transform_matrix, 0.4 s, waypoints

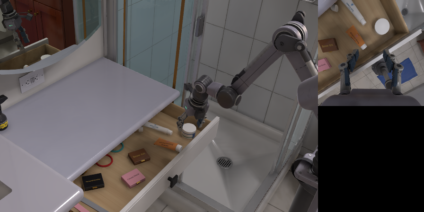R 499 -70 133, 21 -18 -96, -58 -81 3, 69. Camera -16 956 1057, 43 -68 -60, -81 -58 7
matrix: 0.787 -0.581 0.205 0.499 -0.554 -0.813 -0.179 -0.070 0.271 0.027 -0.962 0.133; gripper: 0.069

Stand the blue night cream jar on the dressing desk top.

matrix: 0.661 -0.712 0.236 0.532 -0.666 -0.702 -0.252 -0.152 0.345 0.009 -0.939 0.103
